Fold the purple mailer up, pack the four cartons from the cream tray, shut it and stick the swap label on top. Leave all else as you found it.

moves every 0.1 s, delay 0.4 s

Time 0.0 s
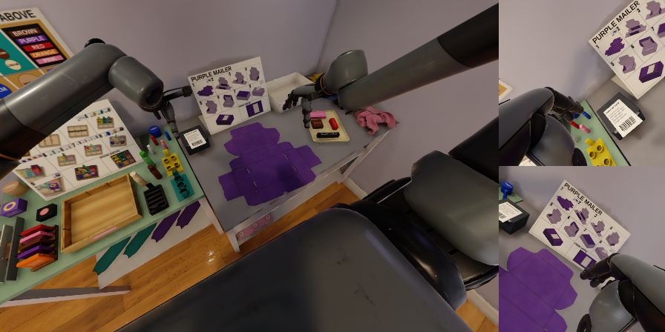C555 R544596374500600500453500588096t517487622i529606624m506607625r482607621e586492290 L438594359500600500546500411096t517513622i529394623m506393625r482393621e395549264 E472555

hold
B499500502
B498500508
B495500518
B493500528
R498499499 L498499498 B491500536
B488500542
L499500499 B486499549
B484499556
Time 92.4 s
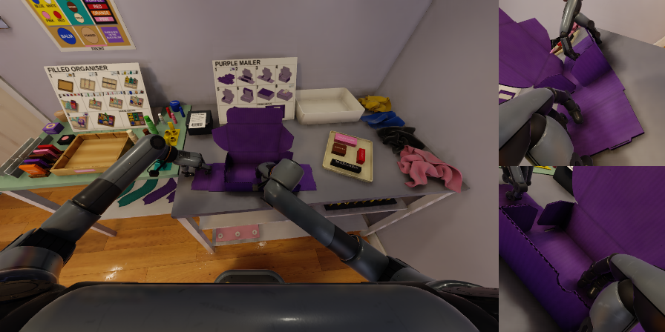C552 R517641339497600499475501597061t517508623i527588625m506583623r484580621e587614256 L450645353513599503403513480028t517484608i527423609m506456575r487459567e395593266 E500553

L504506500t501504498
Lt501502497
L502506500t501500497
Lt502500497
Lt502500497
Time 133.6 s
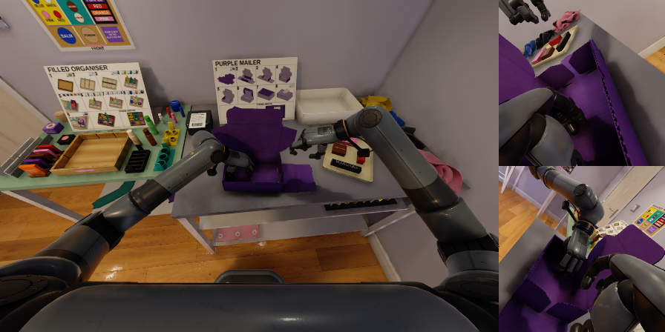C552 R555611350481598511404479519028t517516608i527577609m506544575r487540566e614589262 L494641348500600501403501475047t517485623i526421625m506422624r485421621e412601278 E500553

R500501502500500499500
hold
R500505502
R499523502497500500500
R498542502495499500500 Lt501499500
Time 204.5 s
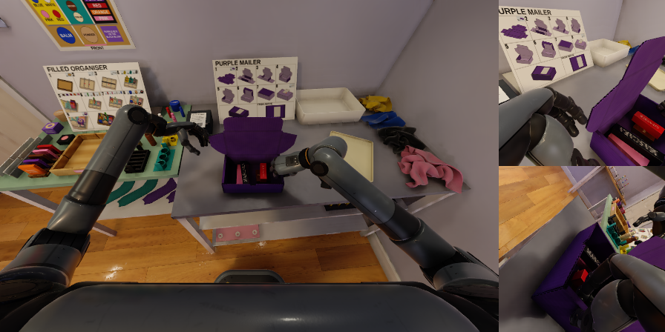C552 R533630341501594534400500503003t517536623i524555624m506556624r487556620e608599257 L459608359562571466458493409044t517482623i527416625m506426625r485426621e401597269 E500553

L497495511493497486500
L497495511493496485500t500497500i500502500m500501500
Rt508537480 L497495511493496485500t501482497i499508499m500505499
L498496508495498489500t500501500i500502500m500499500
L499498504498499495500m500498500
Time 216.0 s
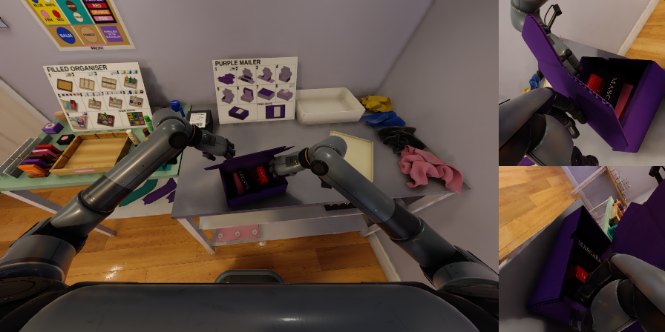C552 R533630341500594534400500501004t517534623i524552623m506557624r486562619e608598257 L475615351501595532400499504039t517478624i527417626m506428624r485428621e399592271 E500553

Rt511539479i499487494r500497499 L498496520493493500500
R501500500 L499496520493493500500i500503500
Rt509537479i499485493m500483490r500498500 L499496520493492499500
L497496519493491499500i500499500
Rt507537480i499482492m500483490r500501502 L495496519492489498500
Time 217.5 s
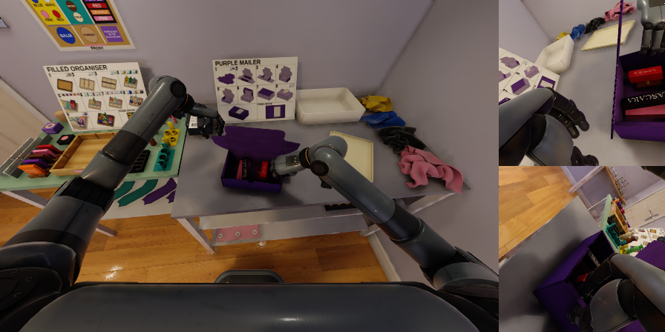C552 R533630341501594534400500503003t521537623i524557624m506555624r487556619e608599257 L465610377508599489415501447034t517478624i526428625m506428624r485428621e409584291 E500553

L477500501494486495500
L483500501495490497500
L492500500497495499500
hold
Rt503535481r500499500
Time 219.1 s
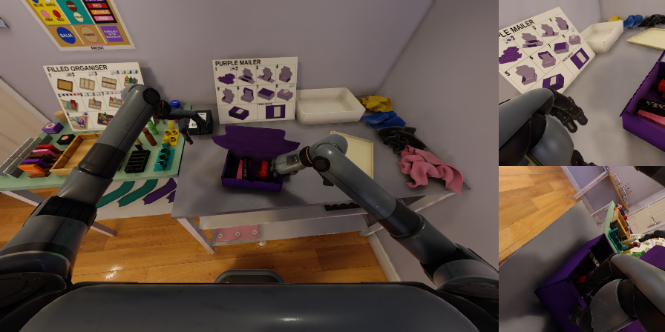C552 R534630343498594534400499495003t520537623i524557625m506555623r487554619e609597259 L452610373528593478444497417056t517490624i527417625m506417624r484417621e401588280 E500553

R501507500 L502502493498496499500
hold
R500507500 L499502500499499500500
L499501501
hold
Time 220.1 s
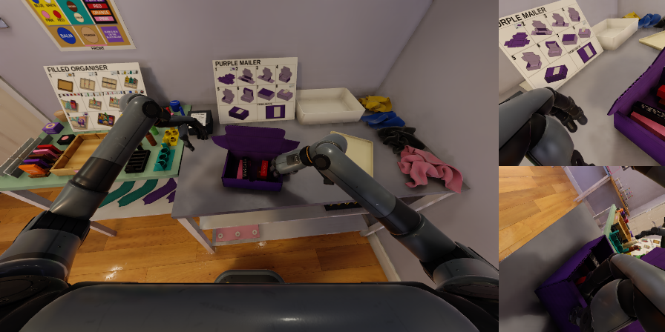C552 R534630343497594535400499494002t519537623i524557625m506555623r487553619e609597260 L453612367534591476455493411057t517490624i527417625m506417624r484417621e400591275 E500553

L514508489500503500500
L504509485
L499508485
Rt499534482 L499508486
L500507491
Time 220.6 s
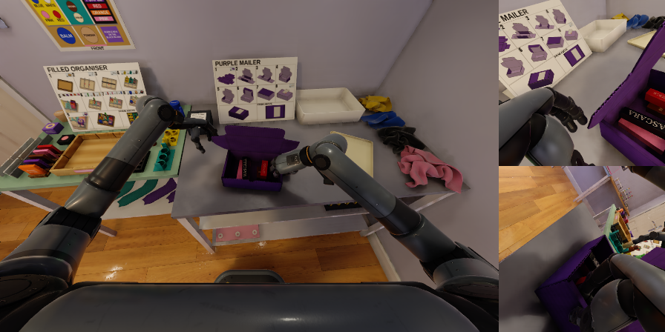C552 R533630343497594535400499494003t519537623i524557625m506555623r487553619e609597260 L464615365532591474449493414057t517490624i527417625m506417624r484417621e403593277 E500553

L500505496
R501506500 L501502500
Li500502500
hold
Li500502500
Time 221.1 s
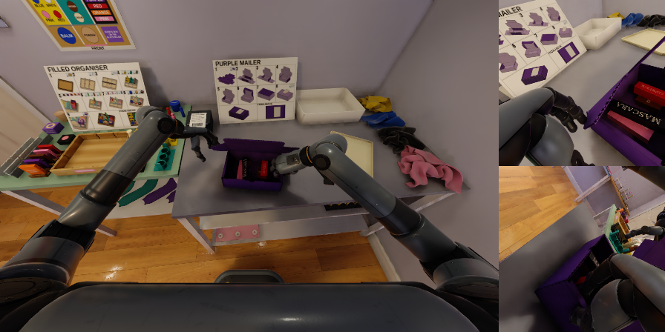C552 R534630343497594535400499494003t518537623i524557625m506555623r487553619e609598260 L464618359532591474449494414058t517490624i527415625m506417624r484417621e401596271 E500553

L503504494
L508509484
R501506500 L514511480i500502500
L521507483
Ri499483492r500496499 L526504489
L527501495
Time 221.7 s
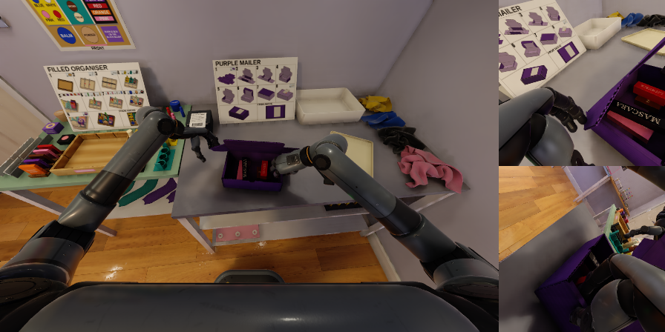C552 R534630343497594535400499494003t518537623i524557624m506555623r487554619e609597259 L465619357532591474449493414057t517490624i527416625m506417624r484417621e400597268 E500553

Ri499487494m500485491 L516499498
Rt508541478i499484491m500491496r500497499 L496499501i501490501
R495505500 L478499503t501498500i501487501
L464496504i501488501
R497505500t507540480i499482491m500489495 L466495503i500497500
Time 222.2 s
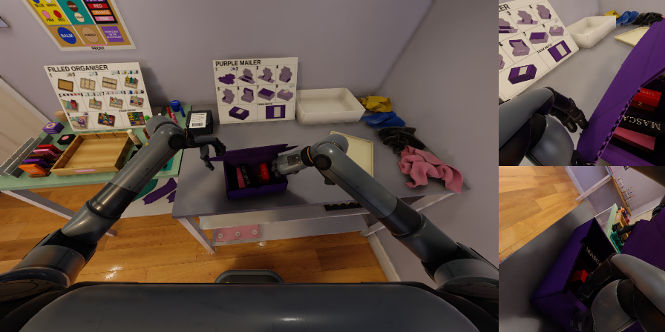C552 R535630343498594535400501494003t514532623i524551622m506553622r487555620e610597259 L474620351531592475450493413053t516492624i526427623m506417624r484417621e402599267 E500553

L483497502i500502500
hold
hold
hold
L499501501
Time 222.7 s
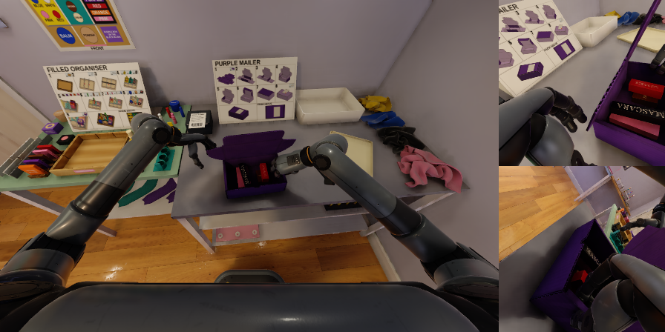C552 R534630343498594535400500493003t515534623i524553623m506555623r487556620e609597259 L461619352532591474449493414058t517490624i527414625m506417624r484417621e398596264 E500553

Rt506539480i498481490m500488494
L499501502
hold
L499501501
hold
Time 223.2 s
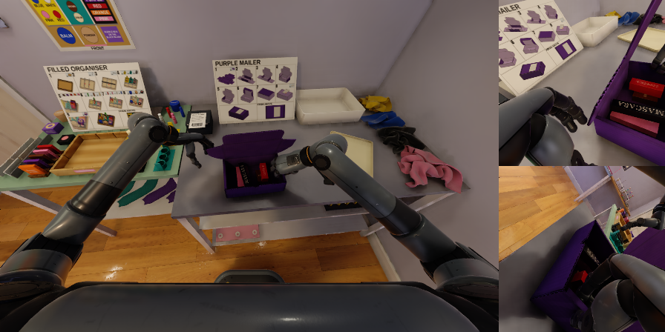C552 R534630343497594535400500493003t515534623i524553623m506555624r487556620e609597259 L461619352532591474449493414057t517490624i527416625m506417624r484417621e397596264 E500553

hold
L487496503t500498500i500503500m500503500r500503500
L474491504500500499500t500495500i499508500m500505500r500505500
L473491505501497494500i500505500m500505500e496500492
R500505500 L479493505501495489500t500496500i500505500m500505500r500505500
R500504500 L488495505502494486500t500496500i500504500m500505500r500505500
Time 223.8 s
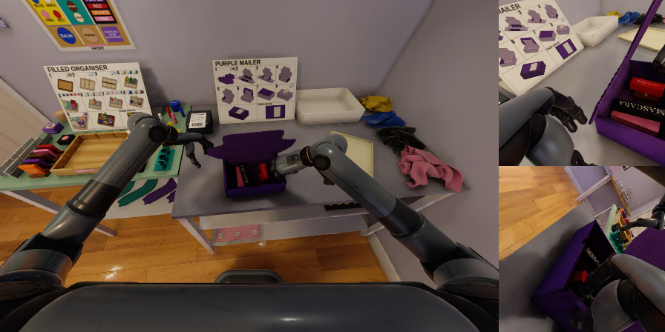C552 R534630343497594535400500493003t515534623i524553623m506555624r487556620e608597259 L458618353532591474449493414056t517490624i527417625m506417624r484417621e396595264 E500553

R500502500t506538481m500487493 L495496505503492484500t500496500
R500501500 L500496504502492483500t500496500
R500500500499500500500 L501496504502492483500t500491498i500506499m500503499r500501500
L501496504503492484500t500499500i500501500m500501500
L502497503503492484500t500501500
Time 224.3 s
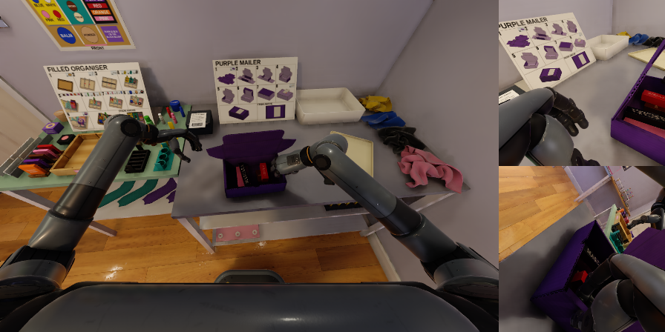C552 R534630343497594535400500493003t515534623i524553623m506555624r487556620e609597259 L450614355552583481458506410041t517483624i526425625m506425625r485425621e397598257 E500553

R499502500 L502497503503492483500
R499503500 L502497503502492483500
R500505500 L502496503502492483500
R500506500 L502497504503492483500
R500506500 L502498504503492484500
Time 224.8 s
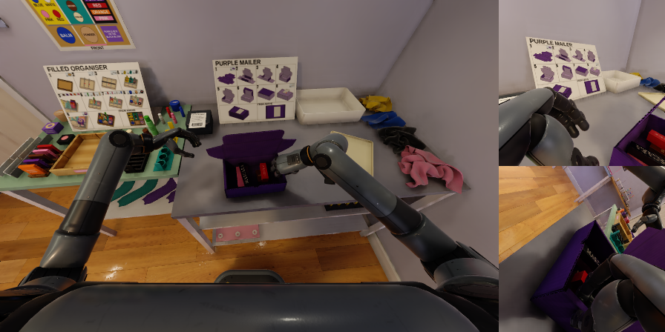C552 R534630343497594534400500493003t515534623i524553623m506555623r487556620e609597259 L451611357578563495476522405037t517480623i526427625m506427624r485426621e403606250 E500553

R499506500 L502498504503492484500
L503497504502492483500
L503498504502493484500
L502500503502496490500
hold
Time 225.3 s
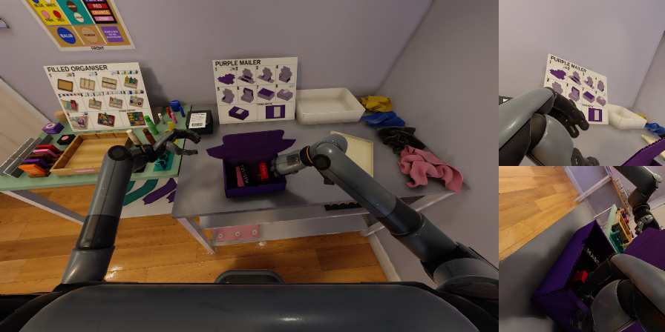C552 R534630343497594535400500493003t515534623i524553623m506554623r487556620e609597260 L453607360593535511499531405037t517480623i526427625m506427624r485426621e414614244 E500553

hold
hold
L500500501
Rt505538481m500486492
L501499501
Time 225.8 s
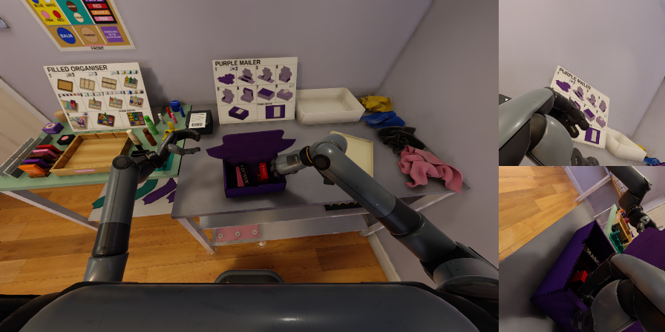C552 R534630343497594535400500493003t515534623i524553623m506554623r487556620e609597260 L454606361596520518511533406037t517480623i526427625m506427624r485426621e420617242 E500553

hold
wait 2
L503501486500496501500
L507502472501492501500
L511501469502491501500
L514500475501493501500
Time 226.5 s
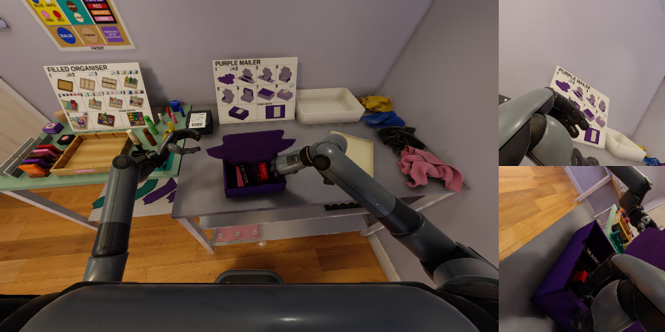C552 R534630343497594535400500493003t515534623i524553623m506554623r487556620e609597260 L454606361596520518510533406037t517480623i526427625m506427624r485426621e420617242 E500553

L517500488
R500506500 L521500499500499500500
L522501504
L520501504
L512500503
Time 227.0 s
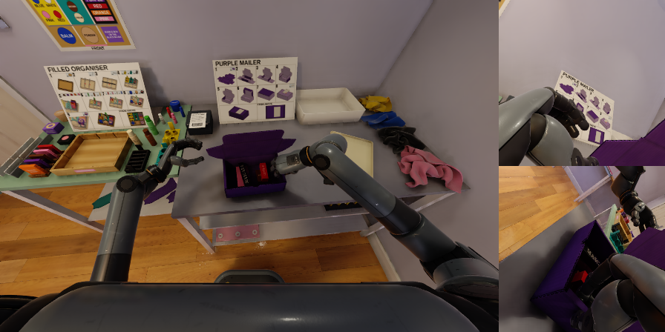C552 R534630343497594535400500493003t515534623i524553623m506554623r487556620e608597260 L460606349593522530522534409037t517480623i526427625m506427624r485426621e425618224 E500553

hold
hold
hold
hold
L500501501
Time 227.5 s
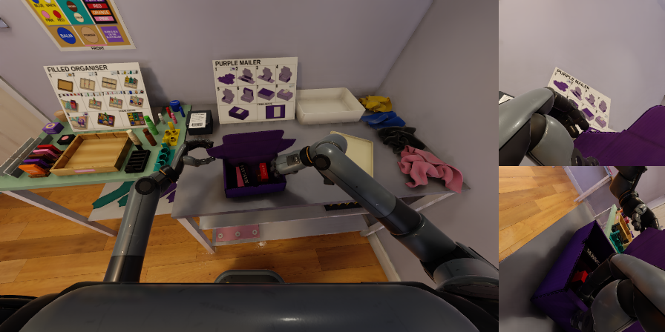C552 R534630343497594535400500493003t515534623i524553623m506554623r487556620e609597260 L468606349593522530522534409037t517480623i526427625m506427624r485426621e428619224 E500553

L499502501
hold
Rt505537482 L499501501
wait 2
Lt500498500i500503500m500503500r500503500
Lt500495500i500505500m500505500r500505500
Li500505500m500505500r500505500
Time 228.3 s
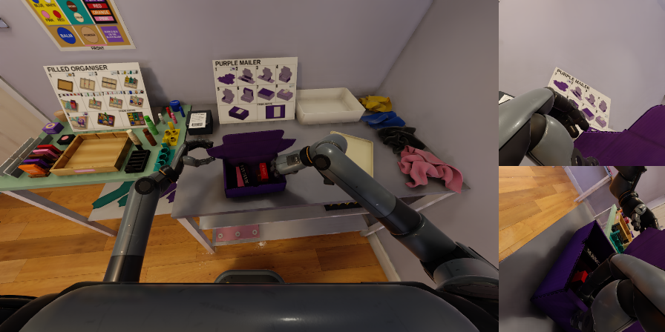C552 R534630343497594535400500493003t515534623i524553623m506554623r487556620e609597260 L468606350593522530522534409037t517480623i526427625m506427624r485426621e428619224 E500553

Lt500496500i499505500m500505500r500505500
Lt500496500i499505500m500505500r500505500
Li499505500m500505500r500505500
Lt500496500i499506500m500505500r500505500
Lt500496500i499506500m500505500r500505500
Lt500496500i499506500m500505500r500505500
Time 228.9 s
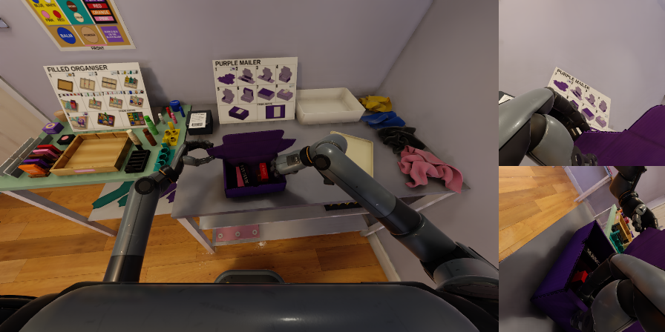C552 R534630343497594535400500493003t515534623i524553623m506554623r487556620e609597260 L468606350593522530522534409025t517475623i525434625m506434625r486433621e428619224 E500553

Lt500496500i499506500m500505500r500505500
Lt500496500i499506500m500505500r500505500
Lt500496500i499506500m500505500r500505500
Lt499495500i500503499m500505500r500505500
Ri498481489m500485491 Lt499495500i500501499m500504500r500505500
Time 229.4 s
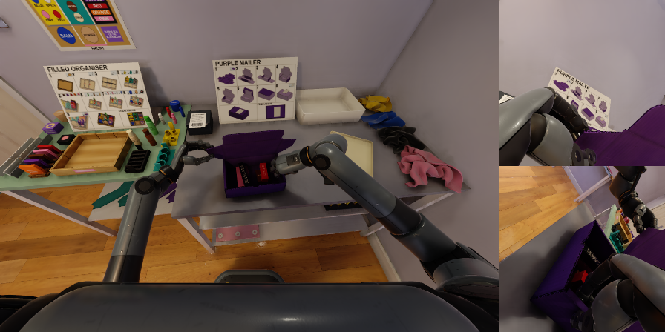C552 R534630343497594535400500493003t515534623i524553623m506554623r487556620e609597260 L468606350593522530522534409011t517469624i524443625m506442625r486441621e428619224 E500553

Lt500495500
Lt501493498i500506499m500502499r500502499
Lt503478490i499515494m500507496r500504498
L501501501t505465481i498522489m500511493r501506497
Lt506462478i498523487m500512493
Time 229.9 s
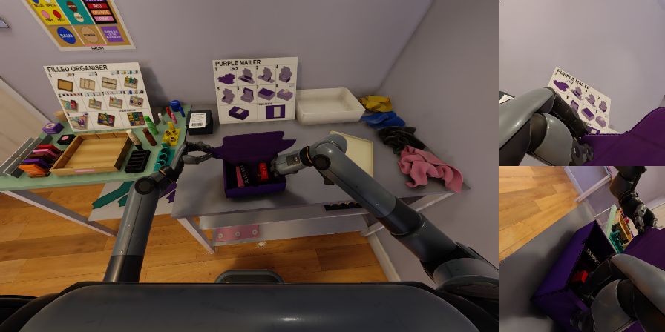C552 R534630343497594535400500493003t515534623i524552623m506554623r487556620e609597260 L468606350593522530522535409001t517464624i524447625m506447625r487447622e428619224 E500553

Li498524488
Lm500512494
hold
Li498524487e484496499
L500501500500500500500e467489500
Le461485502
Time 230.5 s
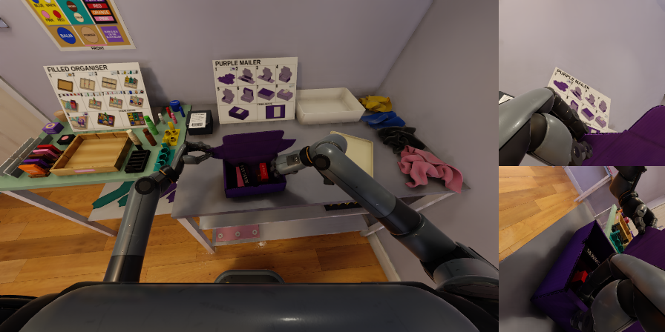C552 R534630343497594535400500493003t515534623i524552623m506554623r487556620e609597260 L468606350593522530522535409000t516462623i524449625m506448624r487448621e428619224 E500553

L501500501e462483504
Le463481506
L500500501e464478508
L501501501e467477509
Le471477511
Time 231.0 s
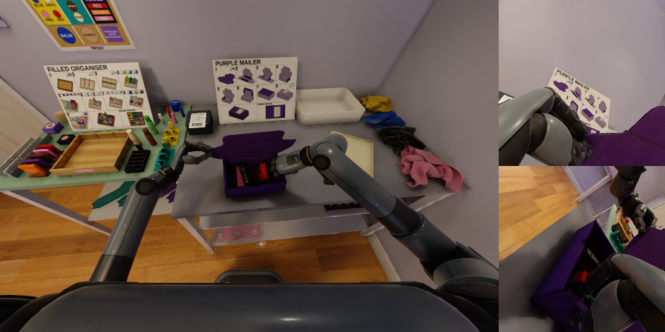C552 R534630343497594535400500493003t515534623i524552623m506554623r487556620e609597260 L468606349593521531522535409000t516462623i524449625m506448624r487448621e413613225 E500553

Le475479511
Le480481510
L502500501499499499500e480480511
L503500501498493496500e470464520
L504501501497487494500
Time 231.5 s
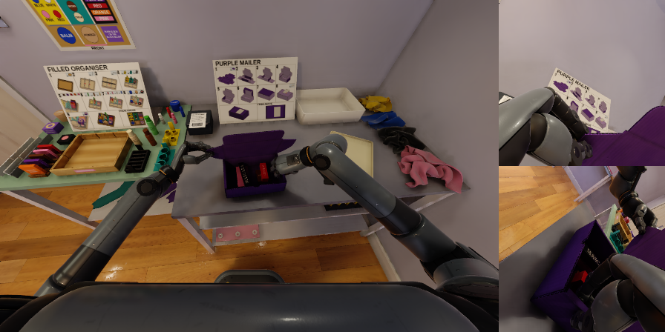C552 R534630343497594535400500493003t514534623i524552623m506554623r487556620e609597260 L468606350593521531522535409000t516462623i524449625m506449624r487448621e396601230 E500553

L503504502496483494500
L504504503496483493500
L507502504495483493500
L509501505494483494500
L510501506494484495500t507464480i498525487m500512493
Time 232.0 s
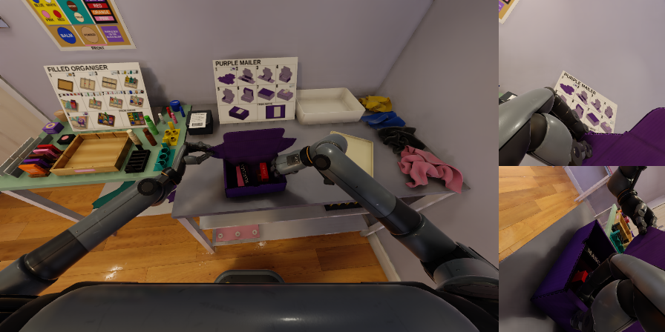C552 R534630343498594535400500494003t514534623i524552623m506554623r487556620e609597260 L468606350589517543537531412000t516462623i524449625m506449624r487448621e384585240 E500553

L511501505494486495500
L512500504495487495500
L511500503496488496500
L508500502497493498500
hold
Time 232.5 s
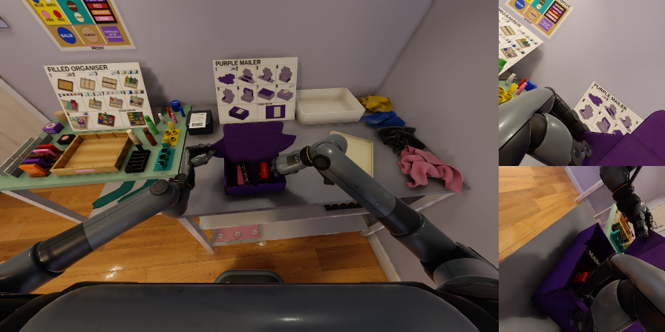C552 R534630343498594535400500494003t515534623i524553623m506554622r487555620e609597260 L470606353572513568566517426000t516461622i524449625m506448625r487447621e387591245 E500553

L503500501
hold
L504500501500499499500
L509500498499494498500
L514500495498490498500
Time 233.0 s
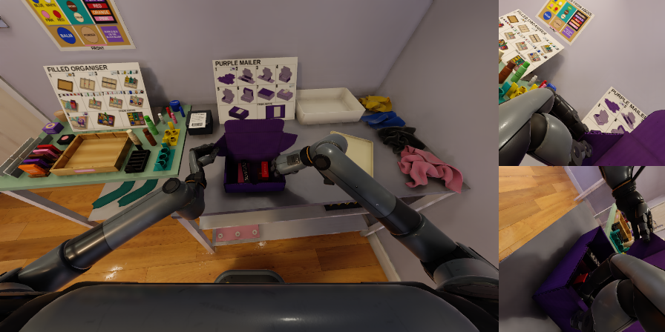C552 R534630343498594535400500494003t515534623i524553623m506553622r487554619e609597260 L472606354563514577576511436000t516461622i524449625m506448625r487447621e392596247 E500553

L516500496498491498500
L515500498499493498500
L513500500499495499500
L512500501498496499500t508464480i498526486r500505498
L509500501
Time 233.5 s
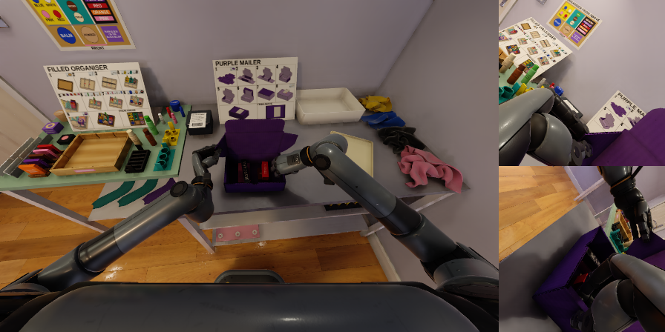C552 R534630343498594535400500494003t515533623i524553623m506553622r487554619e609597260 L475606352553515583583509445000t516462623i524449625m506448624r487448621e399603247 E500553

hold
hold
L506501501500500500500
L510502501500493499500
L513504501500486498500
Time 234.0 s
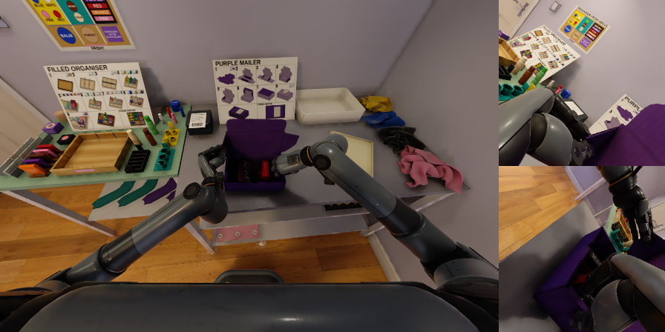C552 R534630343498594535400500494003t515533623i524553623m506553622r487553619e609597259 L478606351547515587587507451000t517462623i524449625m506449624r487450620e404608248 E500553

L517504502500483497500
L518503502500483497500
L517502503500483498500
Rt503537482i498479489r500499500 L516502504500485498500
L513501503499492498500i498527485m500511494r500502499
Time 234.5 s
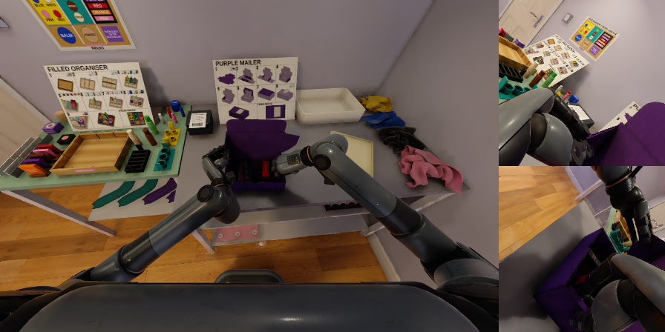C552 R534630343498594535400500494003t515533623i524553623m506553622r487553619e609597260 L481607352530513594595505469000t518462623i524449625m506449624r487450620e418615249 E500553

L508502502499498499500
hold
Rr500498500
L504501501499503500500
L499502501501509501500
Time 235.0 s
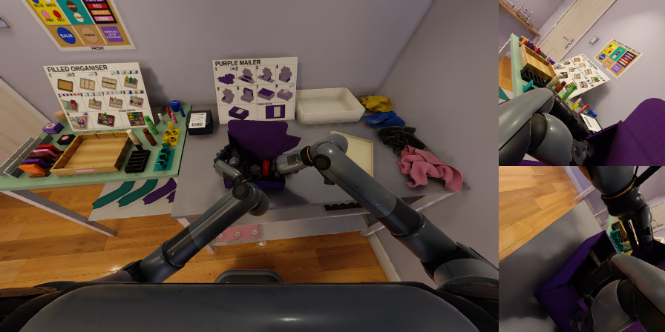C552 R534630343498594535400500494003t515533623i524553623m506552622r487552619e609597260 L485607353508512599600502491000t518462623i524448625m506449624r487451620e434619254 E500553

L493503502504516502500
Rr500498499 L490504501505519503500
L490503501504520503500
L491501502503518502500t506463479r500501500e458481496
L491500503502516503500
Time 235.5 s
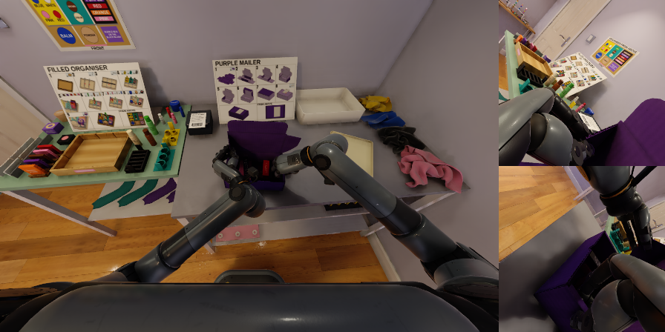C552 R534630343498594535400500494003t515533623i524553623m506552622r487552619e609597260 L483608353519509598598504481000t518462623i524448625m506449624r487451620e426618251 E500553

L491499504501515503500
L491498504501515503500
L490498504501514503500
L490499503500513503500
L494499502500508501500
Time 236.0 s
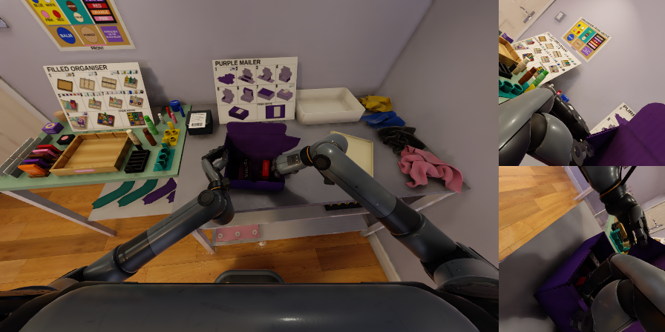C552 R534630343498594535400500494003t515533623i524553623m506552622r487551619e609597259 L479609353547506588587511452000t517463623i524449625m506449624r487451620e405608248 E500553

L498499501500503500500
hold
hold
Lt504471487i498521490m500508496r500502499
Lt501490497i499507497m500503499r500501500
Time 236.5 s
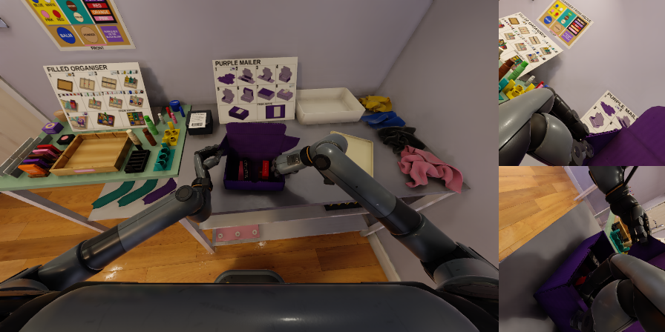C552 R534630343498594535400500494003t515533623i524553623m506552622r487552619e609597259 L475608354562507578577515438000t517463623i524449625m506449624r487450620e395599248 E500553

Lt500501500i500499500m500499500r500499500
Lr500498500
Lt500501500i500498500m500498500r500497500
Lt500501500i500498500m500497500r500497500
Lt500505500i501491501m500492500r499493500
Lt500510500i502484500m500487500r499488500
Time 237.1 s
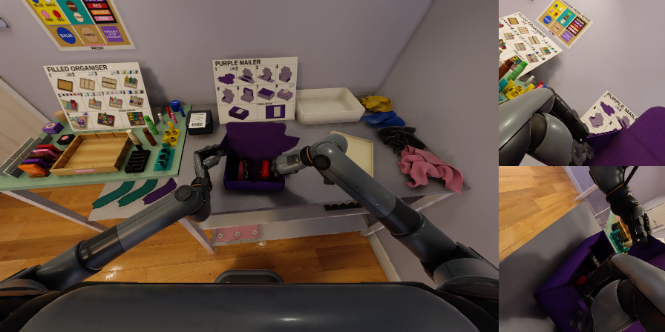C552 R534630343498594535400500494003t515533623i524553623m506552622r487552619e609597260 L475608354562507578577515438001t517465624i524448625m506448624r487449620e395599248 E500553

Lt500513500i502483499m500485500r499484501
Lt500508500i501490499r499489501
Lt500503500r499493500
hold
hold
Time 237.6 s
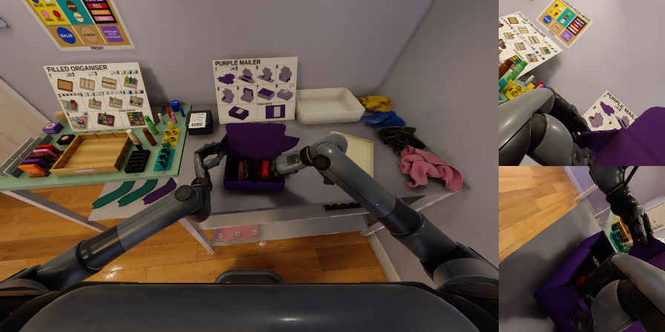C552 R534630343498594535400500494003t515533623i524553623m506552622r487552619e609597260 L475608354562507578577515438024t517474624i525433625m506435624r486436621e395599248 E500553

hold
L498501499500501500500
L490503493501506501500
L481504487502511503500
L477503486503514504500
L478502489502516504500
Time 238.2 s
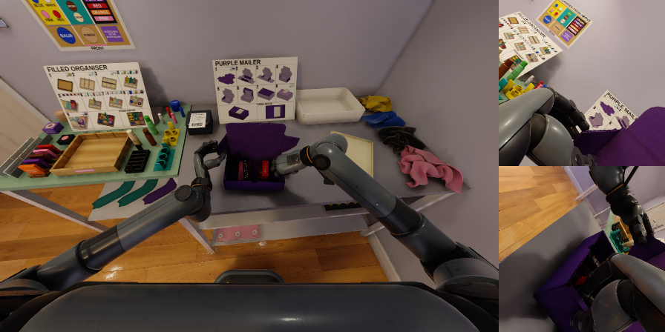C552 R534630343498594535400500494003t515533623i524553623m506552622r487552619e609597260 L475608354562507578577515438031t517477624i526429625m506430624r485429621e394599248 E500553

L482501497501517505500
Rt502537483i498478488r500497499 L485498506501517505500
L488496510501517505500
L489496511501517505500e495488504
L489496512501516505500e496490506
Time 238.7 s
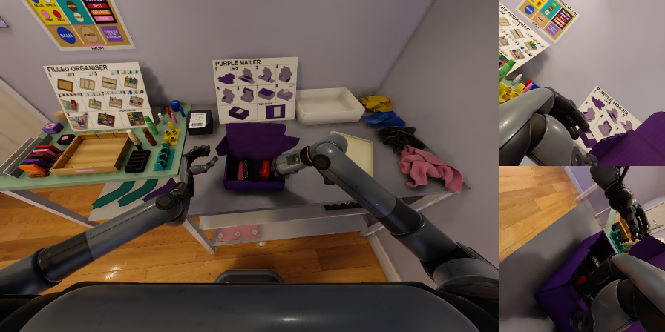C552 R534630343498594535400500494003t515533623i524553623m506552622r487552619e609597260 L466609347578509561559522422031t517477624i526429625m506430624r485429621e382582240 E500553

L490496513501516506500
L491496513501516505500
L491495512501516505500
L491495512501516505500
L491496511500515505500
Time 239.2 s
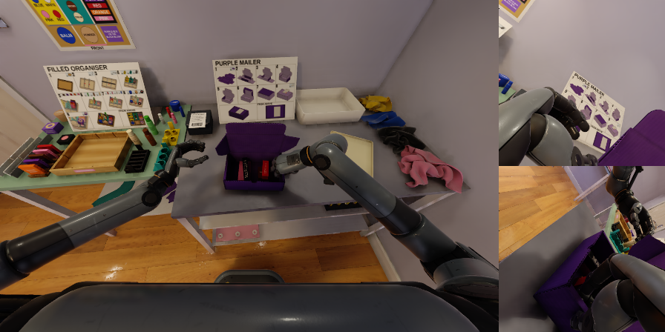C552 R534630343498594535400500494003t514533623i524553623m506552622r487552620e609597260 L460607351593517534528528408031t517477624i526429625m506430624r485429621e379574245 E500553

L494498506500510503500
L498499502
hold
hold
hold
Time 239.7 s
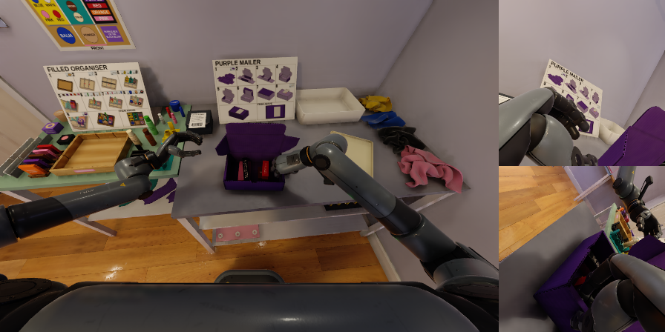C552 R534630343498594535400500494003t514533623i524553623m506552622r487551620e609597259 L455605356596526506498531405031t517477624i526429625m506430624r485429621e378561259 E500553

Rt503537483m500488493
hold
L501501501
hold
L500500501
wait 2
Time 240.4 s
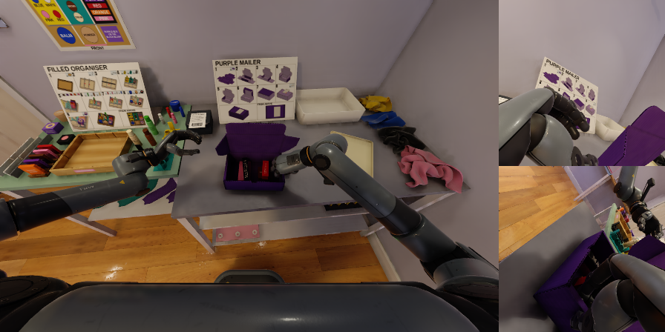C552 R534630343498594535400500494003t514533623i524553623m506552622r487552620e609597259 L455605356596526505496531405031t517477624i526429625m506430624r485429621e378562259 E500553

L505498506496507502500t500503500i500497500m500497500r500497500
L510496512493514504500
L513496515493516506500
L514496513493516506500
L519496510495513504500
L525497507496508503500
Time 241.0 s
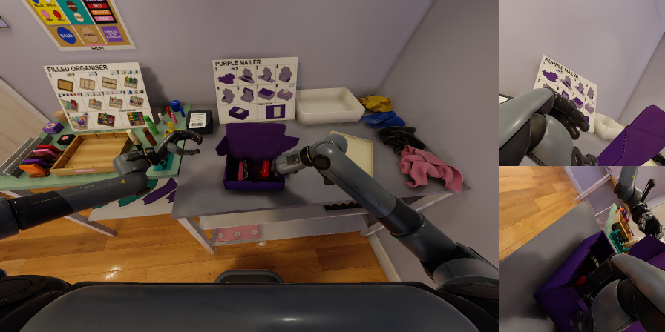C552 R534630343498594535400500494003t514533623i524553623m506552622r487552620e609597260 L457604358596528497489528405034t517478624i526428625m506428624r485428621e380560265 E500553

L529499504498504502500
L530500502
L526501500
L521500500
L518500500
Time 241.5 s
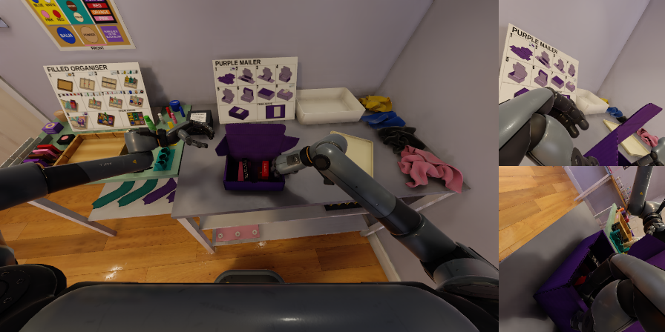C552 R534630343498594535400500494003t514533623i524553623m506552622r487552620e609597259 L468602362590534472465516408037t517480624i526426625m506427624r485426621e386558279 E500553

L519500500
L520501500
L519501500
L513501500t501498500
Lt501497500
